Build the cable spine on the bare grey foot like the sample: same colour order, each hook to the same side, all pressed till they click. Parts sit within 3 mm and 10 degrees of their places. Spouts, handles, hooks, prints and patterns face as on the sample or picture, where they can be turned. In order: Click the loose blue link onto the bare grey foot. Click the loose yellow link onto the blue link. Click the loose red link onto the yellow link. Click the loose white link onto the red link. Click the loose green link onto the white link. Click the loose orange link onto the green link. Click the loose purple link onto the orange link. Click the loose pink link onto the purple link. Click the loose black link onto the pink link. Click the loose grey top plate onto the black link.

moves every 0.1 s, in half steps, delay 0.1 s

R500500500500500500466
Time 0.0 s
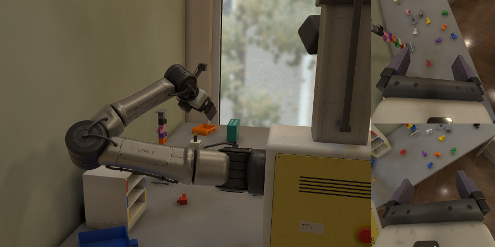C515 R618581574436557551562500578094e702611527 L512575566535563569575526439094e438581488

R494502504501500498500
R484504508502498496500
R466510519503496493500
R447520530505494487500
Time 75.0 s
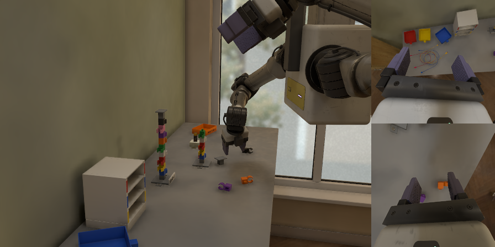C515 R553636630502586550597486521060e565581687 L523515457424563517541526587094e615521403

R542550470522514509500e409520438
R536550480520514508500e421518438
R535550484517514507500e445524444
R526538489511510504500e471522460
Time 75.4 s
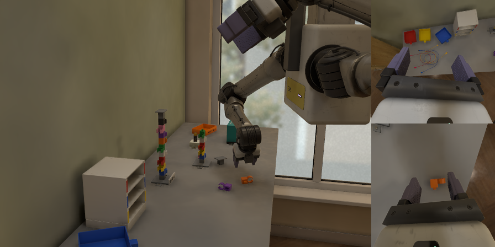C515 R561646625501578563599491510060e550586674 L523515457424563517541526587094e616521403

R513520494506506502500e487512480
R504508500
hold
hold
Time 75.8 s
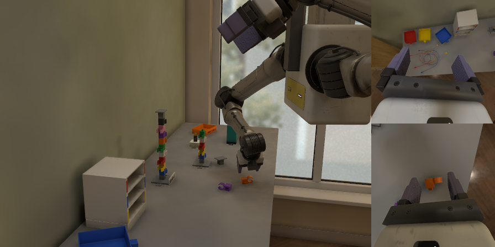C515 R563649624502576565599491507060e548588671 L523515457424563517541526587094e616521403

R500506500
R500514500e488498493
R500524500e480498486
R498532499e487502484
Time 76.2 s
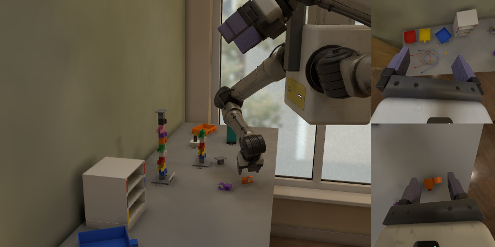C515 R563653624502576565599491507060e546588669 L523515457424563517541526587094e616521403

R502538501
R503538499501500498492
R503528499
R498518499
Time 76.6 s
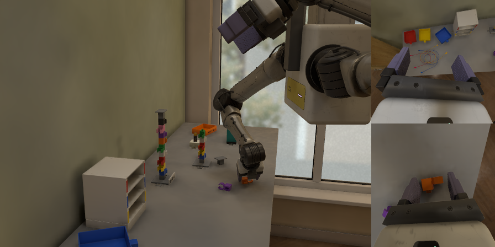C515 R563659624503576565599491507060e546590667 L523515457424563517541526587094e616521403

hold
hold
R503500499498500499492
R500500500
